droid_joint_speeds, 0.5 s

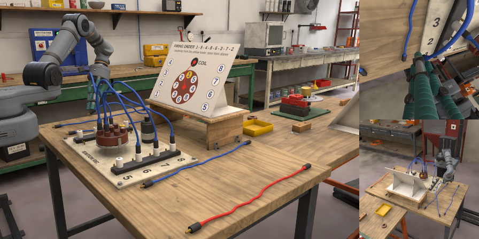R joints -11 -25 45 82 -34 104 -39, 439 184 109, -42 -35 -84, 68 -73 -4, 19. Torso joints 732. Base. Camera -45 -1110 446, 58 76 -29, 79 -61 -1

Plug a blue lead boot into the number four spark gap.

[-0.03, 0.03, -0.06, 0.01, -0.60, 0.05, 1.15, 1.00, 0.000, 0.000, 0.000, 0.000]
